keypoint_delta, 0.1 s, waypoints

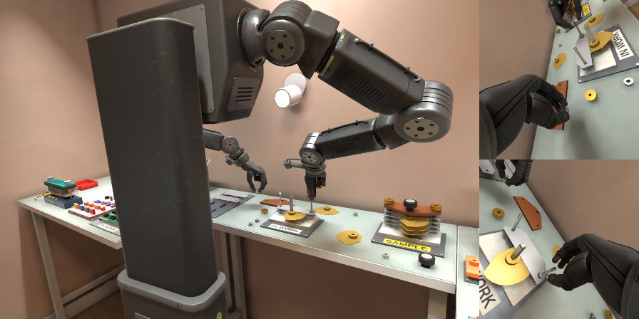R 211 326 898, 0 100 0, 25 0 97, 18, tips 12 25 104, 20 55 105, 5 55 105, -9 36 48, -18 35 43. L 42 345 1069, 0 100 0, -99 0 11, 7, tips 13 -29 104, 20 -49 105, 6 -49 105, -8 -34 49, -18 -33 44. Base. Camera 425, -2 20 98, 100 8 0

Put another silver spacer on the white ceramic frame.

R522478474488500499511500503t500495500i500502500m500503500r500498506l501498504 L555460427507500499493499501t501490497i499504499m500505498r499499499l500500500 B500500500
